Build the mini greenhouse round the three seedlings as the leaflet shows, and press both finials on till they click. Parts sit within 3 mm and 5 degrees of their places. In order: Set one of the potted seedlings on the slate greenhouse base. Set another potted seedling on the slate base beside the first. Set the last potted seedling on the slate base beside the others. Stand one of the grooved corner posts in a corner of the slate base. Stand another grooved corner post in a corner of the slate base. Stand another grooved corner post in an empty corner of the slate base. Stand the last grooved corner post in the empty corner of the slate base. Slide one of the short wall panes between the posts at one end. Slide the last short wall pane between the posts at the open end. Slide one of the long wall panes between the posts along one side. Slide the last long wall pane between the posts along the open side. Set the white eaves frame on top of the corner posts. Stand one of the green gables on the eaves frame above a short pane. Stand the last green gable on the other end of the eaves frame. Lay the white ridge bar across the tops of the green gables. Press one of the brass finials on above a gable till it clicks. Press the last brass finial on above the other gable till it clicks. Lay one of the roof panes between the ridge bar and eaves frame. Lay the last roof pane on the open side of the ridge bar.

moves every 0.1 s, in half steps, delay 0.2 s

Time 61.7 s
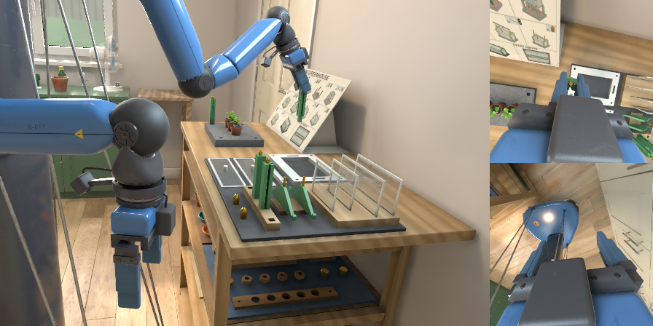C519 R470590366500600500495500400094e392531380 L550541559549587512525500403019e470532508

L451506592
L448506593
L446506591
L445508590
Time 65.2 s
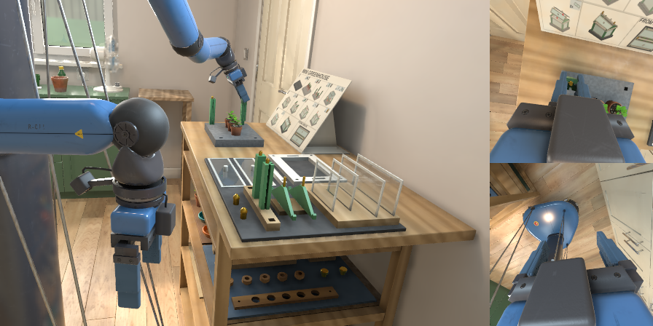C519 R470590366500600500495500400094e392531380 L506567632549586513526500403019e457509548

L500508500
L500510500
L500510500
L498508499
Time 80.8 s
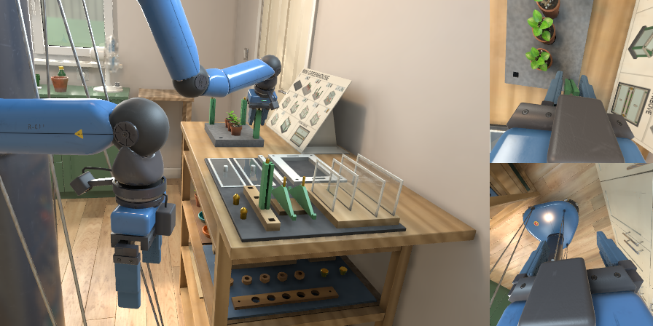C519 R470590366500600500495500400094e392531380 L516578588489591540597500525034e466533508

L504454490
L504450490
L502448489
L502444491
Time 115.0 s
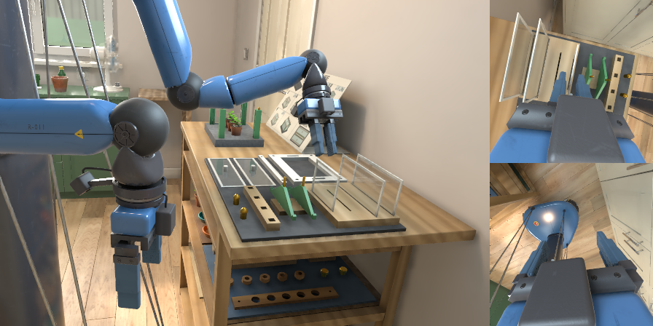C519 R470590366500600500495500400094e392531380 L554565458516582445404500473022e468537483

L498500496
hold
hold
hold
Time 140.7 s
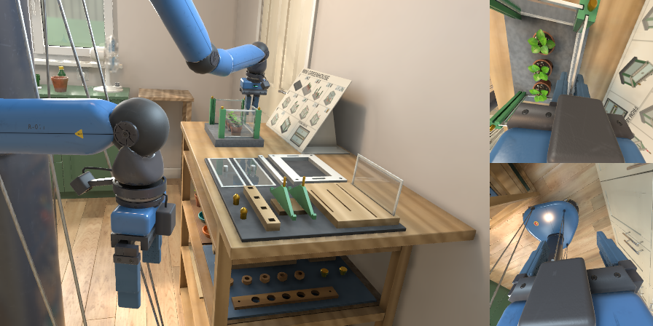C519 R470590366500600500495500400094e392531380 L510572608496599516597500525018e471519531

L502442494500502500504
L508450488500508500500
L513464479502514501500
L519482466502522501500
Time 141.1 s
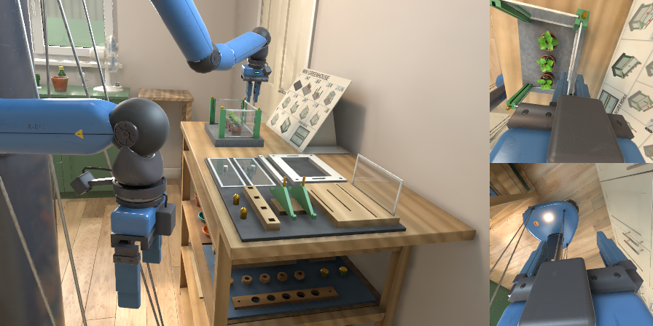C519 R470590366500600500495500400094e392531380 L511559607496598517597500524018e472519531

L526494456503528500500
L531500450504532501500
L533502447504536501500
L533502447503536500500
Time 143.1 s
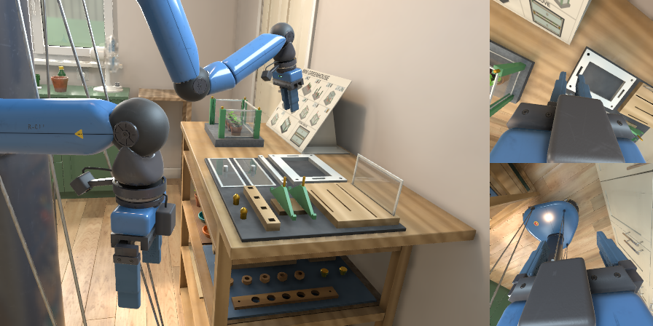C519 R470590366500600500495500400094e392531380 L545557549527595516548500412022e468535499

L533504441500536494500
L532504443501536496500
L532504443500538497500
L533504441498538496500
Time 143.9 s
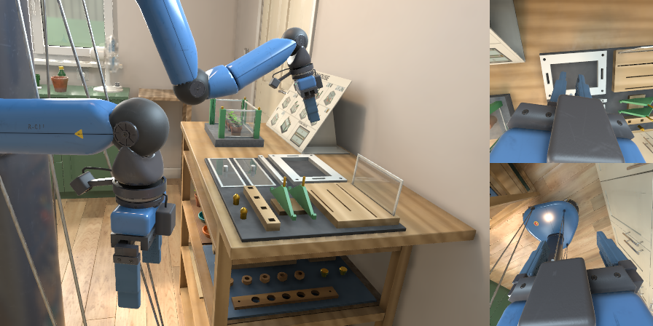C519 R470590366500600500495500400094e392531380 L559559523538593498494501400022e470536494

L532506440498536496500
L530506441498536496500
L530504441498536496500
L532504440498538496500
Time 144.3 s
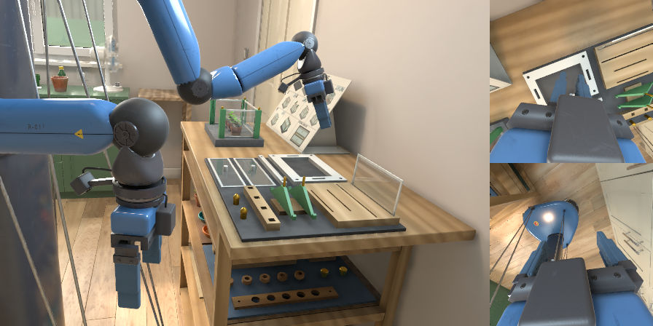C519 R470590366500600500495500400094e392531380 L565560510538592487467501406022e473535492

L530506441497538495500
L530506441495536496500
L529506440497536497500
L527506442497536497500
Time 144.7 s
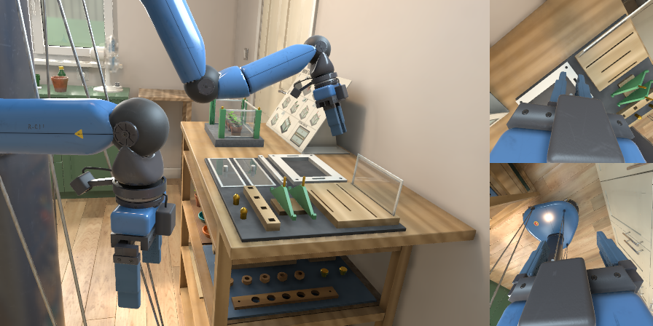C519 R470590366500600500495500400094e392531380 L572562496535590475441500419022e479532491

L527506442497536497500
L529504443497536497500
L529506440497536497500
L527506442497536497500
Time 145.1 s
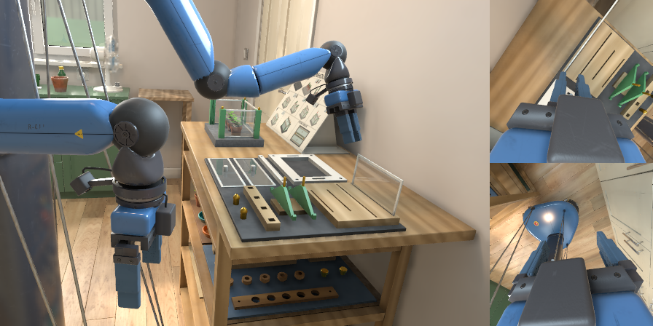C519 R470590366500600500495500400094e392531380 L578563483528589464421500438022e486528489

L526506443497536497500
L522506450497532497500
L520504459496526499500
L514502472497518500500
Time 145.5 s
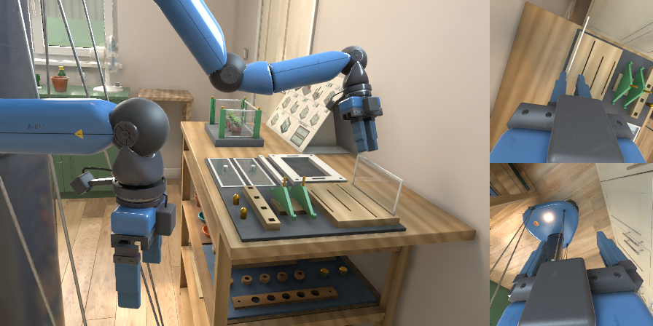C519 R470590366500600500495500400094e392531380 L584565470518588455407500462022e495522487

L507500483498512499500
L504500490
hold
hold
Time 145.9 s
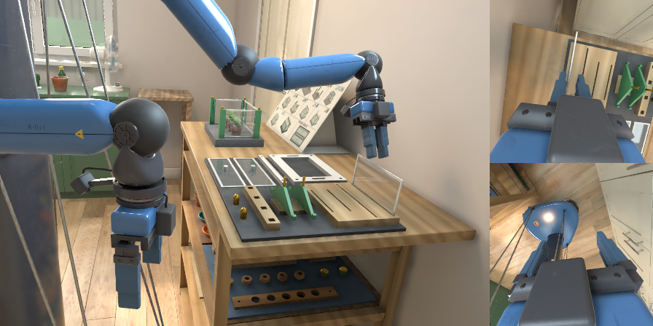C519 R470590366500600500495500400094e392531380 L586565464513587452403500475022e499519486

hold
hold
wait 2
L498510499
L501522496
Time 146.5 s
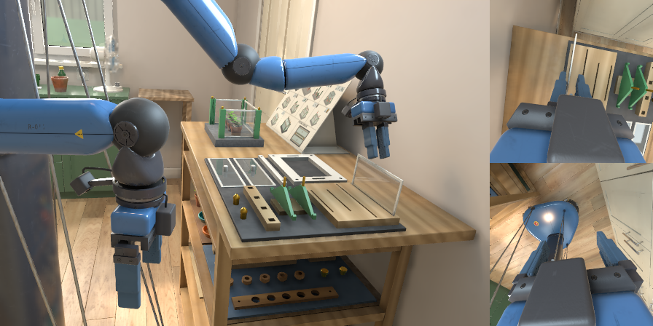C519 R470590366500600500495500400094e392531380 L587565464513587452403500474022e499519486

L502534491
L504542490
L502548489
L502546489
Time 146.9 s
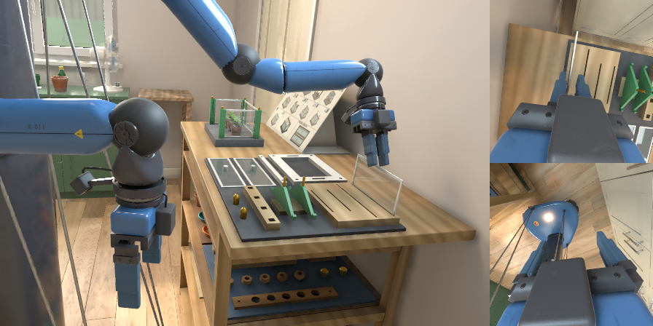C519 R470590366500600500495500400094e392531380 L587573463513587452403500474022e500519485

L502536491
L502524494
L501512496
hold
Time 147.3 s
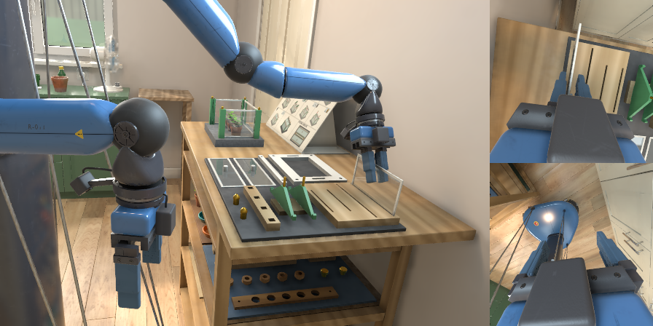C519 R470590366500600500495500400094e392531380 L587581461513587452403500474022e501518484

hold
L500500500500500500478
hold
hold
hold
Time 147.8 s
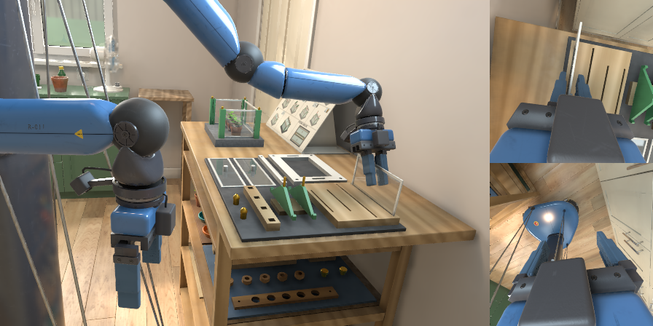C519 R470590366500600500495500400094e392531380 L588582460513587452403500474022e501517484

hold
hold
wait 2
L500486500
L500472500
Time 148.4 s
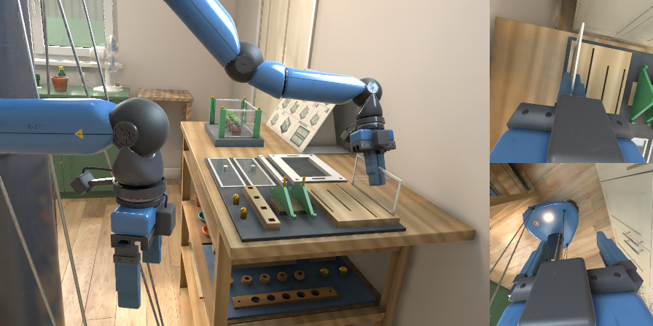C519 R470590366500600500495500400094e392531380 L588582460513587452403500474007e501517484

L499458502
L497446503500498500500
L491446511499492502500
L484454521499486502500
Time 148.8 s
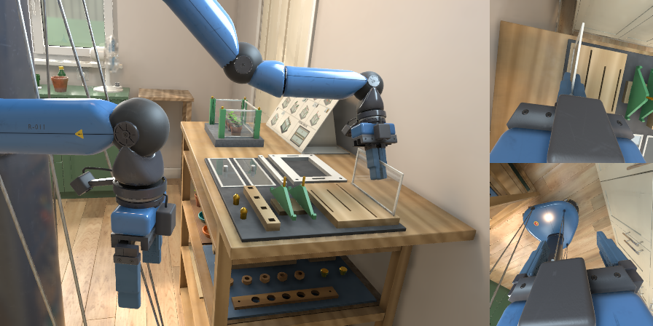C519 R470590366500600500495500400094e392531380 L587575461513587452403500474007e500519484

L475468534500478500500
L467480543500472500500
L462484549500468500500
L460484555500466500500
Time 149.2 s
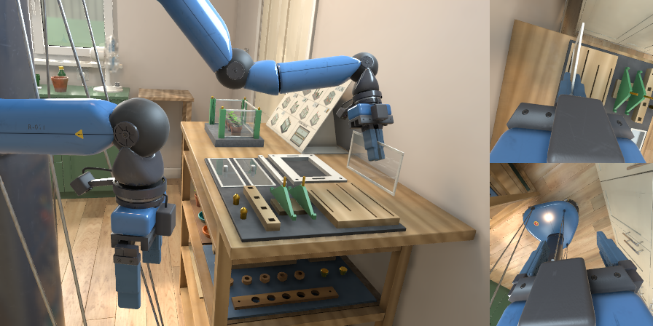C519 R470590366500600500495500400094e392531380 L583566466519587454408500461007e492525486

L460484555500464500500
L460484555500464500500
L460486558500464500500
L460486558499464502500
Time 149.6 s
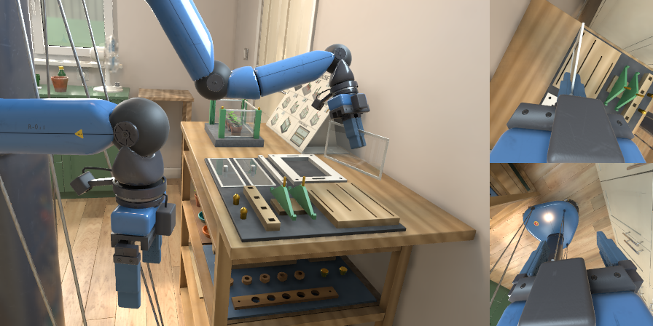C519 R470590366500600500495500400094e392531380 L575562478531587461421500438007e479532488

L458486557499464502500
L458486557500464500500
L458484557500464500500
L457484558500464500500
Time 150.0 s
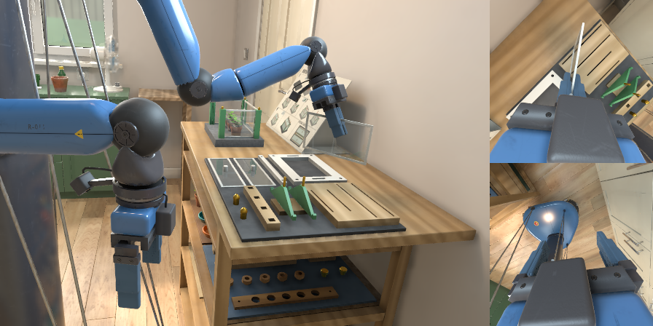C519 R470590366500600500495500400094e392531380 L566559492541587470442500419007e469537489

L457486558500464500500
L457486558500464500500
L457486558500464500500
L457486558502462501500
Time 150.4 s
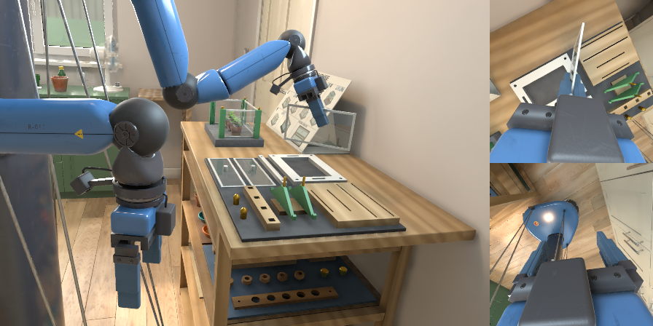C519 R470590366500600500495500400094e392531380 L557556505547586483466500406007e461539489

L457486558502464501500
L457486558500464500500
L456486560500464500500
L454488558500464500500
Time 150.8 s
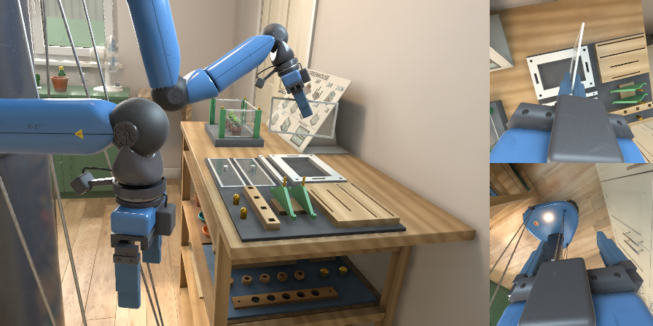C519 R470590366500600500495500400094e392531380 L547553518550586497494500400007e455540488

L454486558500462500500
L454486558502462501500
L454488558502464501500
L454488558500464500500
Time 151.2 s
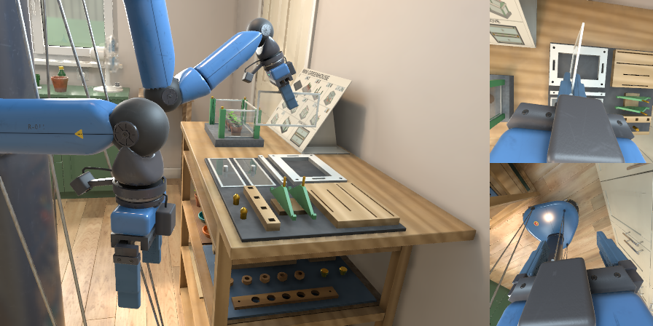C519 R470590366500600500495500400094e392531380 L538550531549586511522499403007e451541488

L454488558500464500500
L454488558500464500500
L453490557500464500500
L453488557502462501500
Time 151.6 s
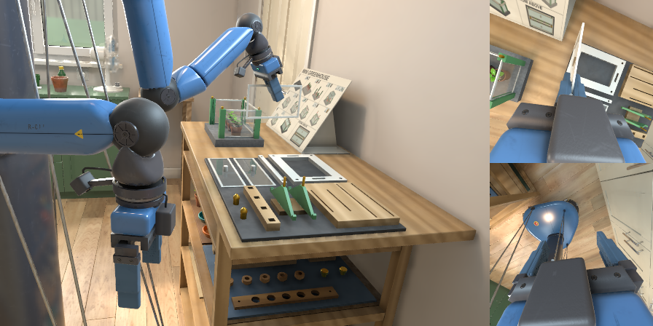C519 R470590366500600500495500400094e392531380 L528547544544586524548499412007e450541489

L453488557502462501500
L453490557500464500500
L451490556500464500500
L451488556500464500500
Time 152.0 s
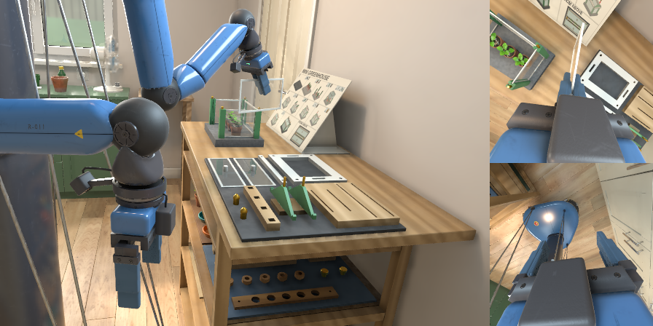C519 R470590366500600500495500400094e392531380 L518545557536586536571500430007e450541492

L453488557500464500500
L450490557500462500500
L451492556502462501500
L451490556502464501500
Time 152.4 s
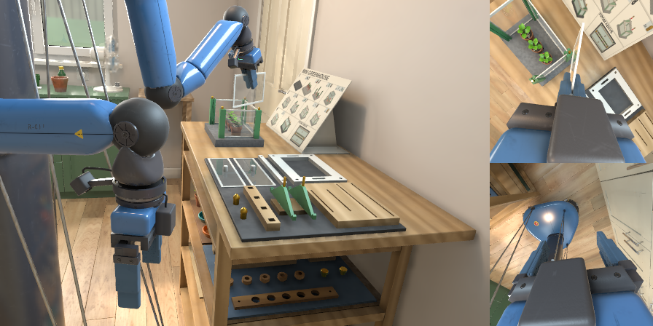C519 R470590366500600500495500400094e392531380 L507543570525586544588499452007e452540496

L451490556500464500500
L450490554500464500500
L450490554499464502500
L451490553499464502500
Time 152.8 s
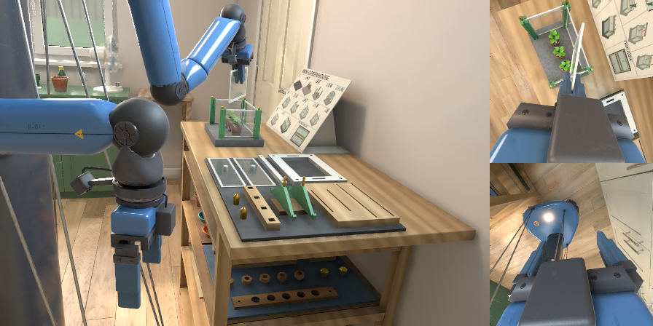C519 R470590366500600500495500400094e392531380 L496541583512586549598499478007e454538503

L451490553500464500500
L452490551502464501500
L458492545502468501500
L464500538500472500500
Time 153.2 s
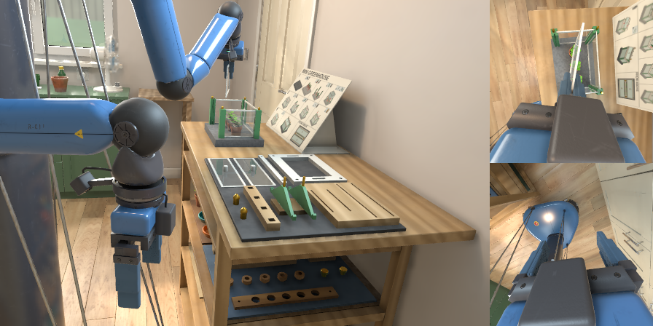C519 R470590366500600500495500400094e392531380 L486539595497587549600500506007e456535511

L475518526500480500500
L484532515500488500500
L492534509
L497530503
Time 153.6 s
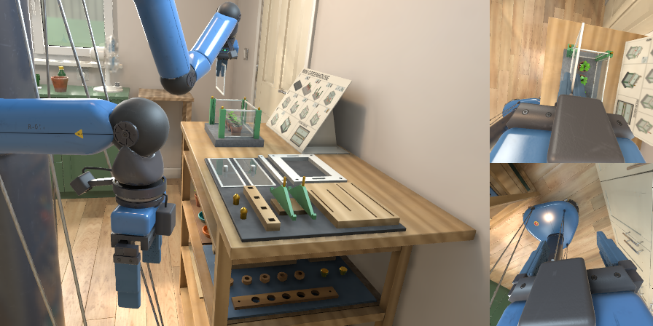C519 R470590366500600500495500400094e392531380 L479541602488587548597500524007e456534514

L500520497
L500508497
hold
L500500500
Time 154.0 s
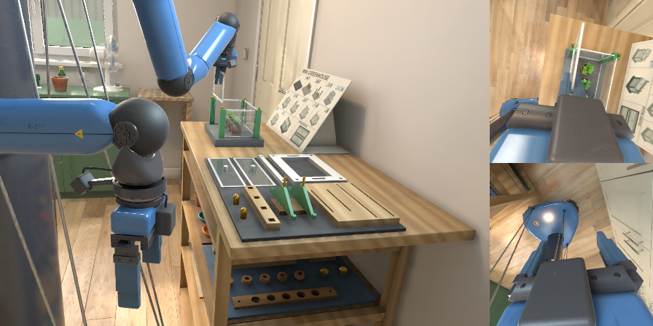C519 R470590366500600500495500400094e392531380 L478547603487587548597500525007e455535512

hold
L500500500
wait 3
L500502500
L500506500502498501500
L500508500
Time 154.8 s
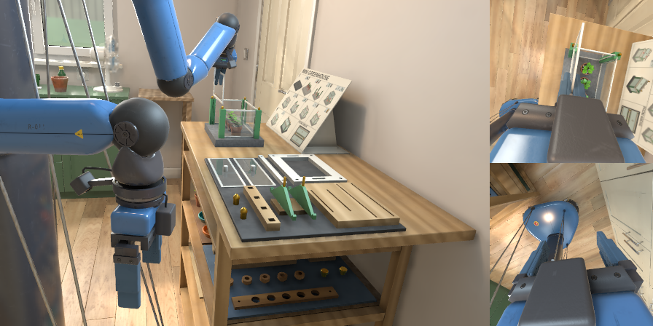C519 R470590366500600500495500400094e392531380 L478547603488587548597500525007e455535512

L500508500
L500510500
L498510499
L498510499
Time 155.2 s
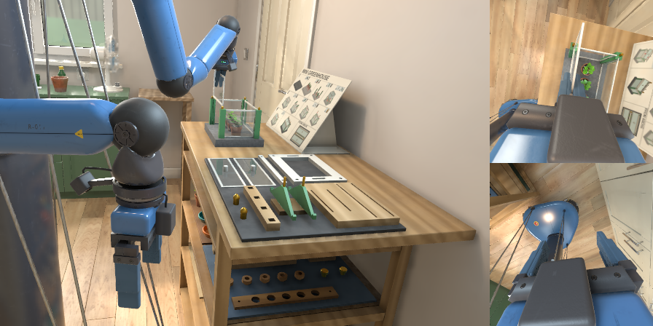C519 R470590366500600500495500400094e392531380 L478549603487586549597500526007e455535511

L500510500
L500510500
L500510500
L500506500
